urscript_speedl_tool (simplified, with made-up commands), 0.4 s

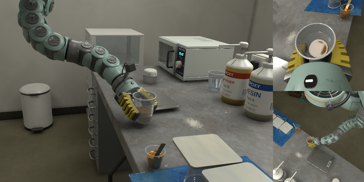R 33 301 670, 61 52 -60, -71 3 -70, 52. Camera 1109, 1 34 94, 100 -4 0

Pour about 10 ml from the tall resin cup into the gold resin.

speedl(in_tool([0.068, 0.031, 0.067, 0.00, -0.25, 0.57]), a=5)
rq_move(109)
